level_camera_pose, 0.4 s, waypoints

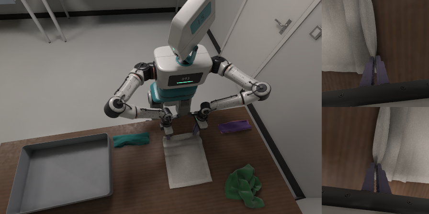R 119 1058 385, 15 97 -19, 19 -22 -96, 6. L 308 1059 424, -6 97 -23, -19 22 96, 6. Base. Camera 1888, 5 86 51, 100 -6 0
R530765346515597481519478404006 L577765356494597477481522596006 B500500500

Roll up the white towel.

R528761354513598488520485403007 L576762363493598483480515597007
